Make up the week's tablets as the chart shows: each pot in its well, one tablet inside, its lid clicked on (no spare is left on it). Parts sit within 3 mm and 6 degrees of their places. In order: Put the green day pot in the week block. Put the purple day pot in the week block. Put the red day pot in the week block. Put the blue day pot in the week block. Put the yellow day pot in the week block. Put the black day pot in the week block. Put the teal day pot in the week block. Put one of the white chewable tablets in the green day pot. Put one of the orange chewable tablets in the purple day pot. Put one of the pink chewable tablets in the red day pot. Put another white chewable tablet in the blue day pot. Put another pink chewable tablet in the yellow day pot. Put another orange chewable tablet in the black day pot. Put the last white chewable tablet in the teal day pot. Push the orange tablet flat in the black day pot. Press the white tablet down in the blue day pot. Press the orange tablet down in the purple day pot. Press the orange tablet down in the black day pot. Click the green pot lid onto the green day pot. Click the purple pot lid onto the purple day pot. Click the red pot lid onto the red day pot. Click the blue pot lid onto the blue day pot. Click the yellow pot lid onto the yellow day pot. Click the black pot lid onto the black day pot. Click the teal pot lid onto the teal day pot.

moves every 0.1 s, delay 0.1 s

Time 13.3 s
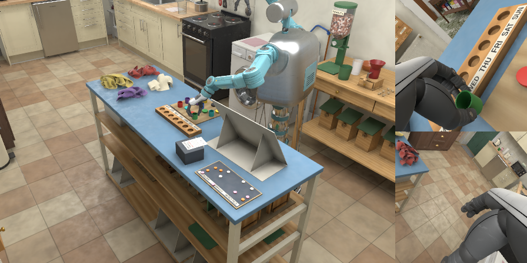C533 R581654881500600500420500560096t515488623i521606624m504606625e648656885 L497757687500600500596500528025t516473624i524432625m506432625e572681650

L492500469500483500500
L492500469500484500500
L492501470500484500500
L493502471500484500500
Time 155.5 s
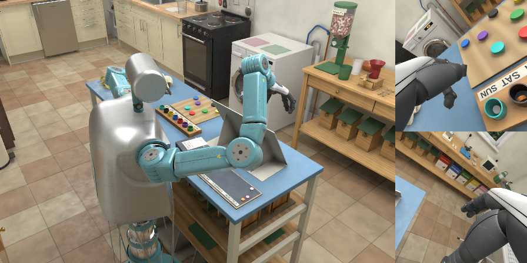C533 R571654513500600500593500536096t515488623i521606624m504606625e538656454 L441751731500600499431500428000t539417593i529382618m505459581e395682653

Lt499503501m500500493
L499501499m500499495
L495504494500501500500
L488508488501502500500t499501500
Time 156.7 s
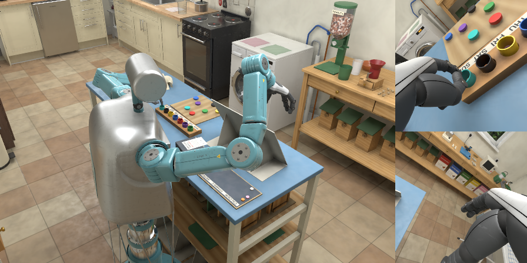C533 R571654513500600500593500536096t515488623i521606624m504606625e538656454 L430760718500600500425500434000t533422594i529391621m506460564e382681646

L500506501
L499512501
L500515501
L500514501
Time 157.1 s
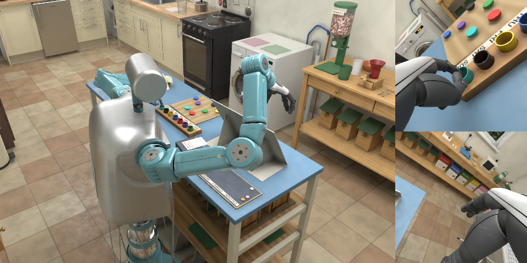C533 R571654513500600500593500536096t515488623i521606624m504606625e538656454 L430764718500600500425500434000t533422594i529391621m506460564e383683647

L500510500
L500506500
L500502499
hold
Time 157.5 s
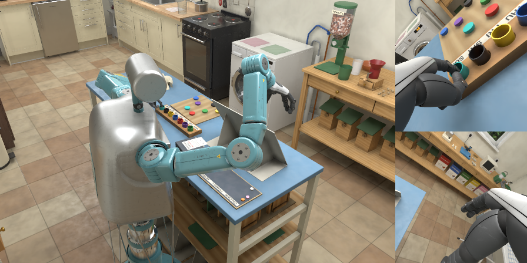C533 R571654513500600500593500536096t515488623i521606624m504606625e538656454 L430767718500600500425500434000t533422594i529391621m506460564e385684648

L499500498
L499500498
hold
hold
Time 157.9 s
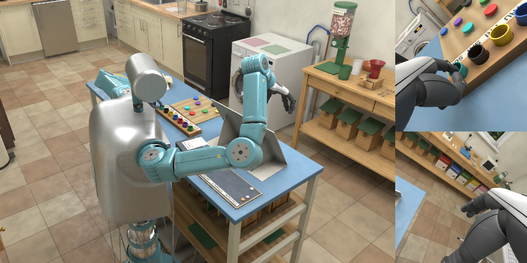C533 R571654513500600500593500536096t515488623i521606624m504606625e538656454 L429767718500600500425500434000t533422594i529390621m506460564e384684647

hold
L500498500
L500496500
L500491500
L500487500
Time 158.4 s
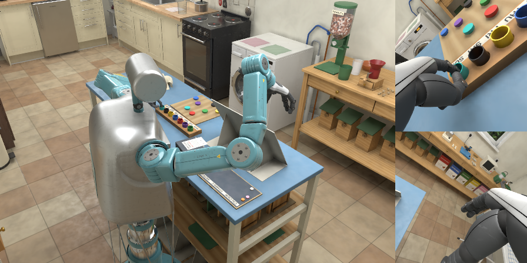C533 R571654513500600500593500536096t515488623i521606624m504606625e538656454 L430766717500600500425500434000t533422594i529390621m506460564e384684647

L500484500
L501485499500501500500
L504488497500504500500
L507492495500508500500
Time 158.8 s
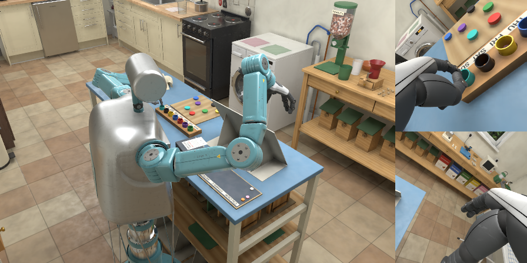C533 R571654513500600500593500536096t515488623i521606624m504606625e538656454 L430760717500600500424500435000t533422594i529390621m506460564e382681646

L511495492500512500500
L513499491500514500500
L512504491500513500500
L509507493500510500500
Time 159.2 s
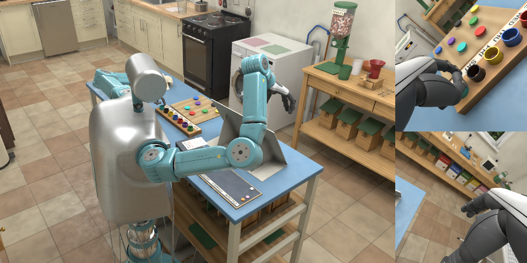C533 R571654513500600500593500536096t515488623i521606624m504606625e538656454 L435758714500600500414500449000t533422594i529390621m506460564e382682646

L505505496500506499500
L502502499
hold
hold
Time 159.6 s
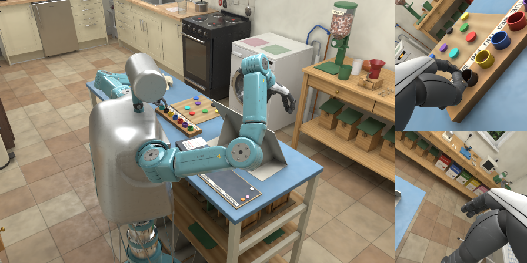C533 R571654513500600500593500536096t515488623i521606624m504606625e538656454 L436760713500600500410501456000t533422594i529390621m506460564e383684646

L502503501496500507500
L503506501494500513500
L503508500496500510500
L500509500
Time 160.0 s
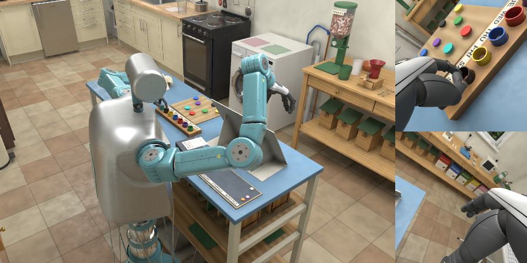C533 R571654513500600500593500536096t515488623i521606624m504606625e538656454 L437762713489599495411488456000t533422594i529390621m506460564e388683649

L498506499
L498502498
L497500497
L496500496i500501501
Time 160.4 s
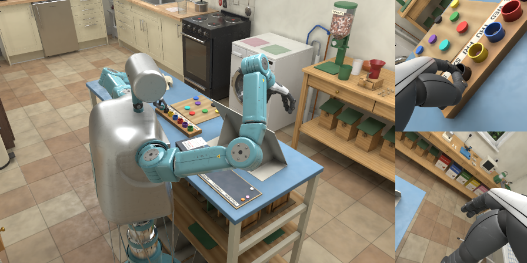C533 R571653513500600500593500536096t515488623i521606624m504606625e538656454 L436764712488599495411487456000t533422594i529390621m506460564e389683650

L497500497i500500501
L498499499
L499497500
L499495500
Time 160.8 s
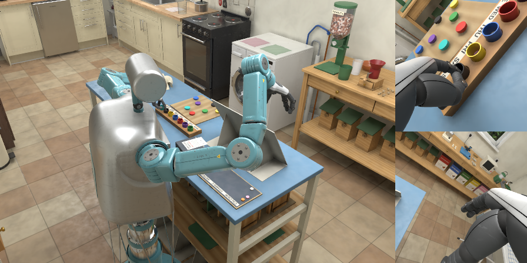C533 R571654513500600500593500536096t515488623i521606624m504606625e538656454 L435763711488599495411487456000t533422594i529390622m506460564e387682649

L499496498
L498498497
L498503498
L499506500
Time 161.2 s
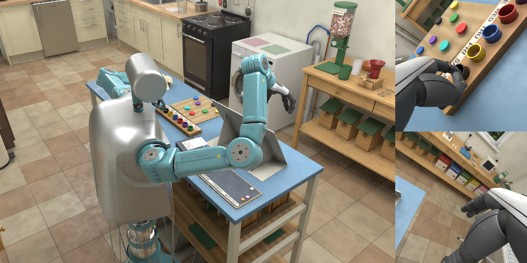C533 R571654513500600500593500536096t515488623i521606624m504606625e538656454 L434762710488599495411487456000t533422594i529390622m506460564e386682648

hold
Li500499499
L503501502
L506501504
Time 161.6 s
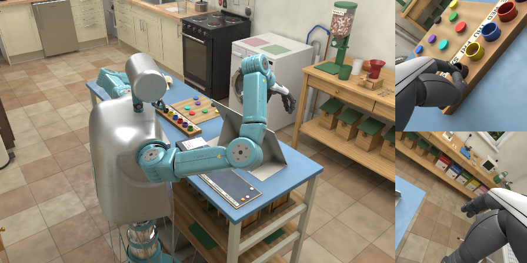C533 R571654513500600500593500536096t515488623i521606624m504606625e538656454 L434763710488599495411487456000t533422594i529390621m506460564e386682649

L507501505i500501500
L507500504
L504498502
L501496501
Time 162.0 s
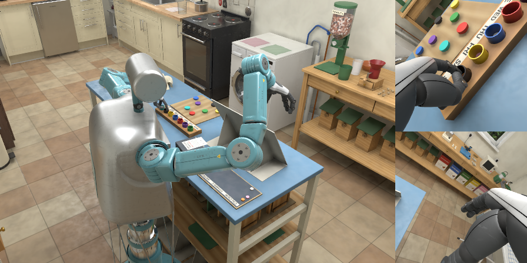C533 R571654513500600500593500536096t515488623i521606624m504606625e538656454 L437764712488599495411487456000t533422594i529390621m506460564e389683650

L498498500
L498501499
L498505499
L499506499
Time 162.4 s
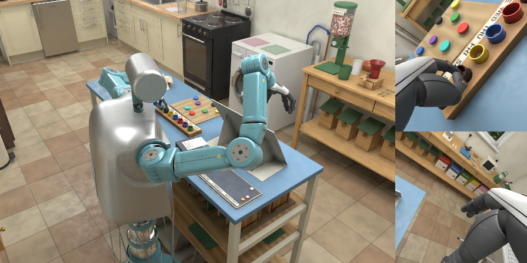C533 R571654513500600500593500536096t515488623i521606624m504606625e538656454 L437763712488599495411487456000t533422594i529390621m506460564e389682650

L500506500
L500504500
L500502499
L499501498
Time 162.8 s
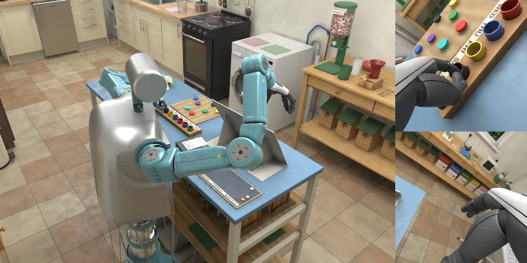C533 R571654513500600500593500536096t515488623i521606624m504606625e538656454 L437765712488599495411487456000t533422594i529390621m506460564e389683650

L498500498
L499500498i500501501
L500500498i500500501
hold
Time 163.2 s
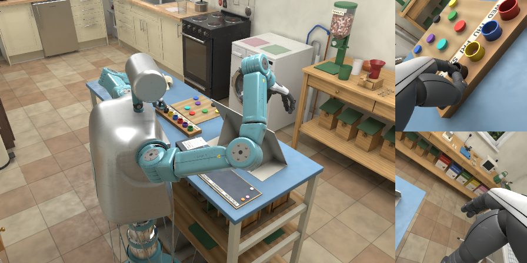C533 R571654513500600500593500536096t515488623i521606624m504606625e538656454 L436765711488599495411487456000t533422594i529390621m506460564e389683650

hold
Li500499499
Li500500499
Li500499499
Li501500500
L500499500i500501500
L500497500e497502499
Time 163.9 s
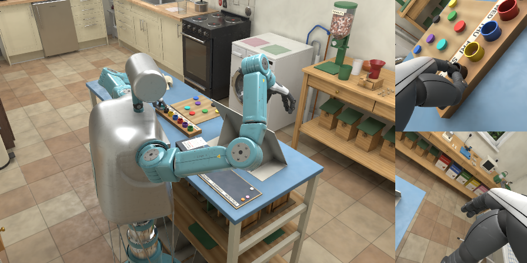C533 R571654513500600500593500536096t515488623i521606624m504606625e538656454 L436765711488599495411487456000t533422594i529389621m506460564e388683650

L500492500e496502498
L500487500
L499488500502500495500
L498491498505500489500
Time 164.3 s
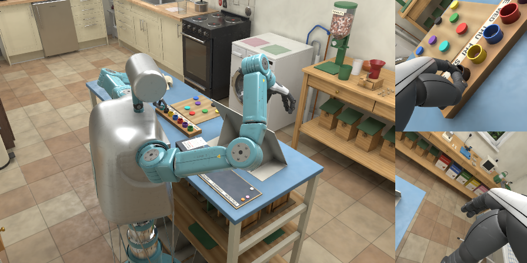C533 R571654513500600500593500536096t515488623i521606624m504606625e538656454 L436762711488599495411487456000t533422594i529391621m506460564e387683649

L500493496504500490500
L505494493502502495500
L514496488500504499500
L519499483500505500500
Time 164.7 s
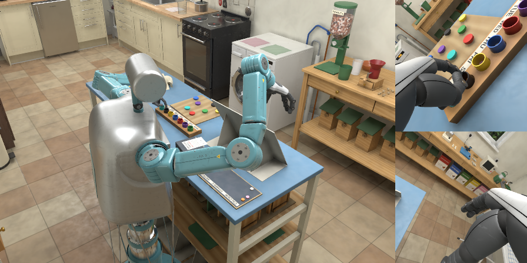C533 R570653513500600500593500536096t515488623i521606624m504606625e538656454 L437759709500600500410500457000t533422594i529391621m506460564e381684645

L517502483500505500500
L512506488500504500500
L507506493
hold
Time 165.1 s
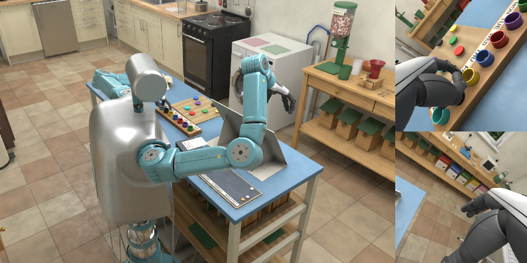C533 R571654513500600500593500536096t515488623i521606624m504606625e538656454 L444760703500600500407500463000t533422594i529391621m506460564e381682645

hold
hold
L500506501
L500512501
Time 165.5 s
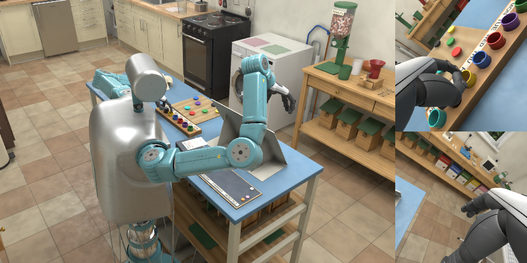C533 R571654513500600500593500536096t515488623i521606624m504606625e538656454 L445761703500600500407500464000t533422594i529391621m506460564e381683645

L500515501
L500514500
L500510500
L499506500
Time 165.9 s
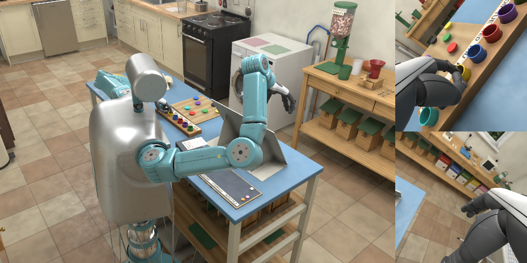C533 R571654513500600500593500536096t515488623i521606624m504606625e538656454 L445766703500600500407500464000t533422594i529391621m506460564e383684647

L499502499
L498500498
L496500498
L496500498
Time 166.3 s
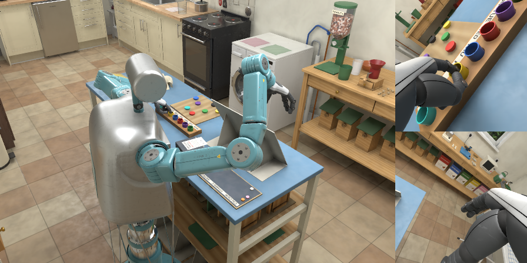C533 R571654513500600500593500536096t515488623i521606624m504606625e538656454 L444767702500600500407500464000t533422594i529391621m506460564e383685647

hold
hold
hold
L500498500
L500496500
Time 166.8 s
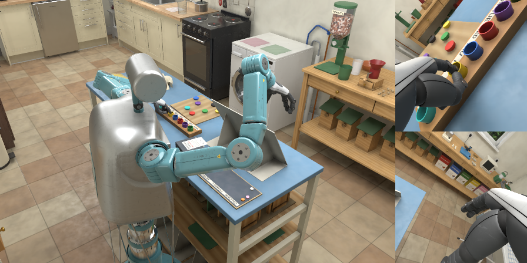C533 R571654513500600500593500536096t515488623i521606624m504606625e538656454 L443767702500600500407500464000t533422594i529391621m506460564e382684646

L500491500
L500487500
L500485500
L500485500
